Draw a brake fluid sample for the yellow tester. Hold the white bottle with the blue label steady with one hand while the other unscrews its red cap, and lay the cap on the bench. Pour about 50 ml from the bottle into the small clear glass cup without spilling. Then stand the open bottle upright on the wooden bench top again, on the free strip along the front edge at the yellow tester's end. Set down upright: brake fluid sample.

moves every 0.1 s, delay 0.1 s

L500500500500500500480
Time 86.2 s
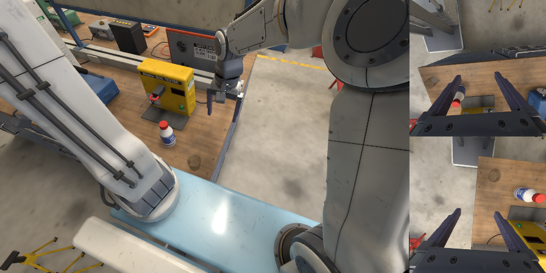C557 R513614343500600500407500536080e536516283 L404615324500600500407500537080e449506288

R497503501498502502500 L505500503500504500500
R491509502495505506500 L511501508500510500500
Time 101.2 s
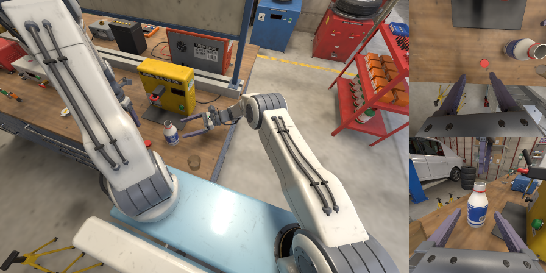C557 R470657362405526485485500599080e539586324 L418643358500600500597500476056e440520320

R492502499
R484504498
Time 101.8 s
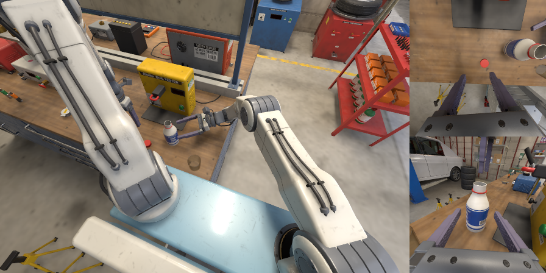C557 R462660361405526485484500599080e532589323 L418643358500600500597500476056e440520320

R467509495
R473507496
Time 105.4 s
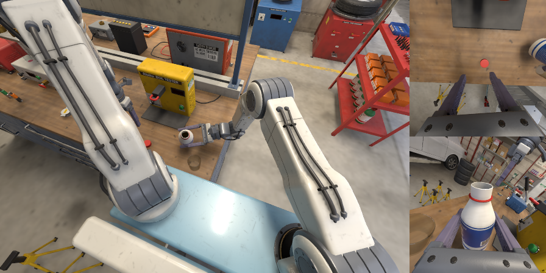C557 R471656346403523497487453587064e538572323 L418643358500600500597500476056e440520320

R513507492523500504500
R510508495523499504500
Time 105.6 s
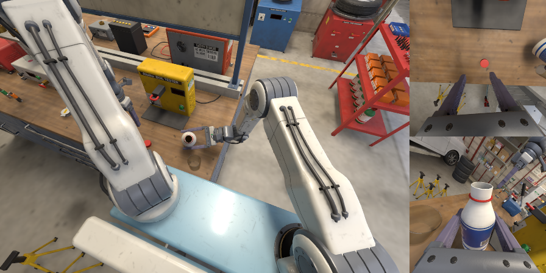C557 R473656345402521501488442580064e539573323 L418643358500600500597500476056e440520320

R507508499523499504500
R504507501523500503500
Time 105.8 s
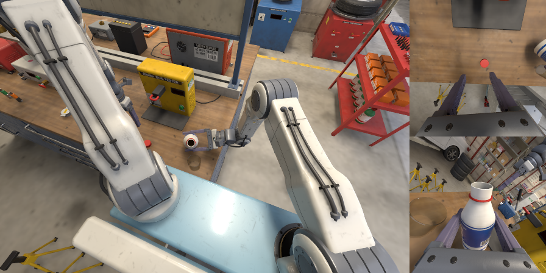C557 R475658344402519503489432572064e540576324 L418643358500600500597500476056e440520320

R501507503523500503500
R500506503522500503500
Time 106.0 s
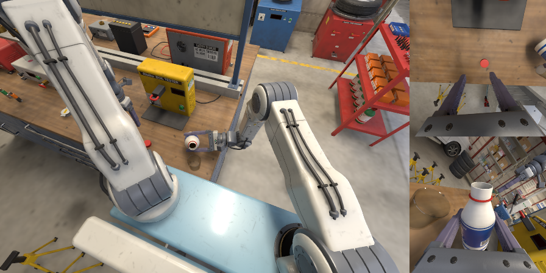C557 R476659344401516505490422562064e541578324 L418643358500600500597500476056e440520320

R499504503518500503500
R500503502514500502500
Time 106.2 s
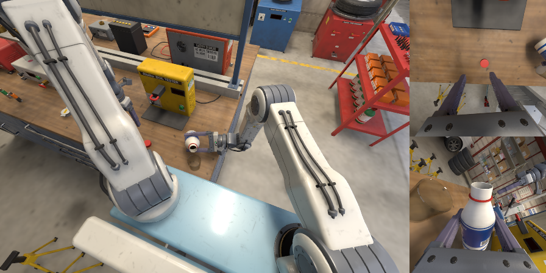C557 R475660345401514507492415552064e541580324 L418643358500600500597500476056e440520320

R500501502
hold
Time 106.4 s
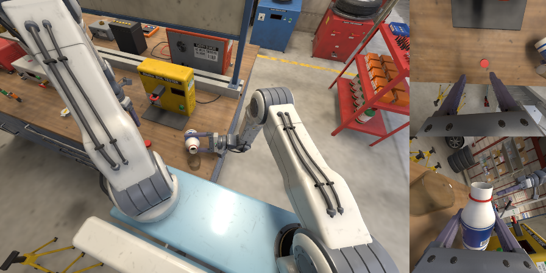C557 R475661345401512508493411545064e541582324 L418643358500600500597500476056e440520320

hold
R500499500501500500500
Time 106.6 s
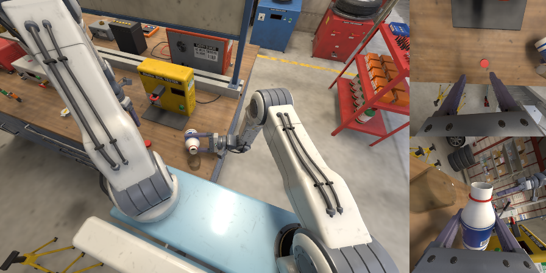C557 R475661345401512508493411544064e541582324 L418643358500600500597500476056e440520320

hold
hold
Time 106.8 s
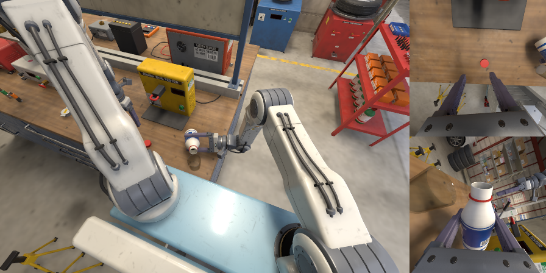C557 R475661345401512508493410544064e541582324 L418643358500600500597500476056e440520320

hold
R499501500504500501500
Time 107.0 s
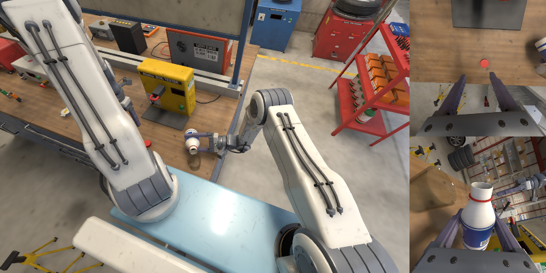C557 R475661345401512508493410543064e541582324 L418643358500600500597500476056e440520320

R499501501509500502500
R499501501515500503500
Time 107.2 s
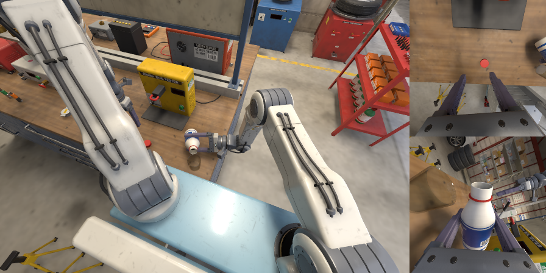C557 R475661345401511508493409542064e540583324 L418643358500600500597500476056e440520320

R499499502518500504500
R499498501520500504500
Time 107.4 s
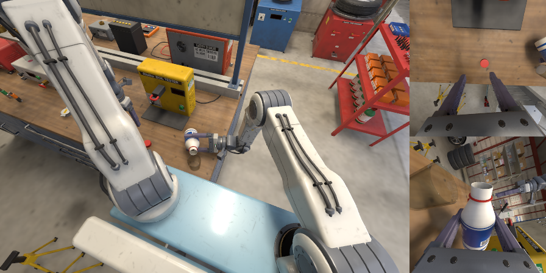C557 R475661346401509509495406534064e540584324 L418643358500600500597500476056e440520320

R499497500520501503500
R499496500517501502500
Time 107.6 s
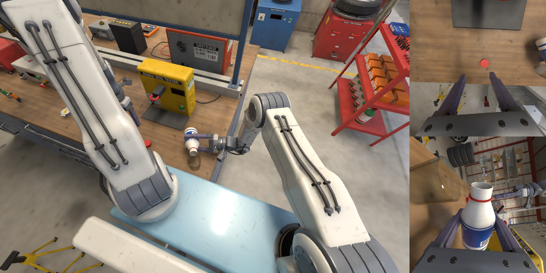C557 R475661346401505510497403523064e540586324 L418643358500600500597500476056e440520320

R500496499513500502500
hold
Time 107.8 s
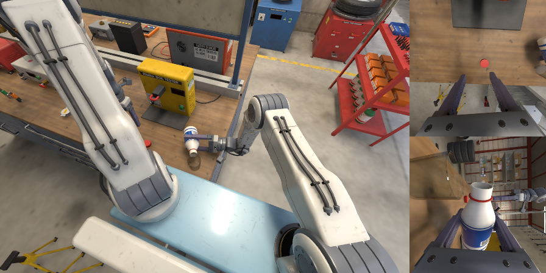C557 R475660346401503511498401513064e540586324 L418643358500600500597500476056e440520320

hold
hold
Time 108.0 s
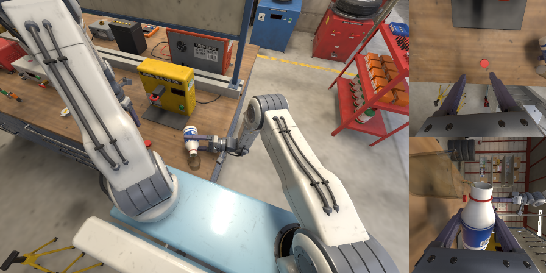C557 R475660346401502511499400509064e540587324 L418643358500600500597500476056e440520320

R500499500
hold
